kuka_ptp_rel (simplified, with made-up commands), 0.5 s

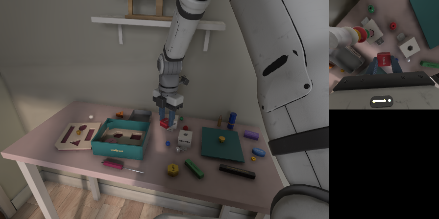R joints -21 42 102 0 36 59, 568 197 73, 1 0 -100, -61 -79 -1, 36. Torso joints 510. Base. Camera -28 170 468, 86 5 -50, 8 -100 4

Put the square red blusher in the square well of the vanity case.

PTP_REL {A1 -10.25, A2 -1.60, A3 -2.58, A4 -0.11, A5 4.21, A6 -20.45}
GRIP(33.9)
